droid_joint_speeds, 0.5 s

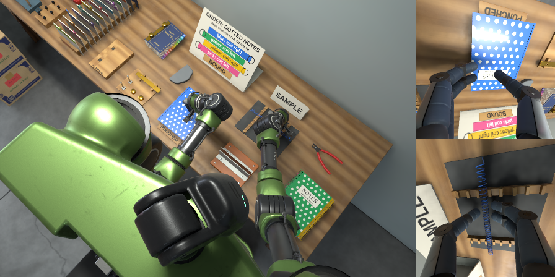R joints -37 27 45 -47 -40 -113, 607 94 27, 17 1 -99, -99 3 -17, 19, tips 0 -18 145, 12 18 147, -12 17 147. L joints 5 -6 102 -51 -91 -96, 418 363 99, -1 20 -98, -3 98 20, 29, tips 0 24 145, 12 -23 146, -12 -23 146. Torso joints 766. Base. Camera 33 -53 1336, 26 23 -94, 65 -76 -1

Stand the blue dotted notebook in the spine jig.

[0.00, 0.00, 0.00, 0.00, 0.00, 0.00, 1.00, 0.000, 0.020, -0.007, 0.000, -0.017, -0.005, 0.000, -0.018, -0.005, 0.00, 0.00, 0.00, 0.00, 0.00, 0.00, 0.76, 0.000, 0.000, 0.000, 0.000, 0.000, 0.000, 0.000, 0.000, 0.000, 0.000, 0.000, 0.000, 0.000]
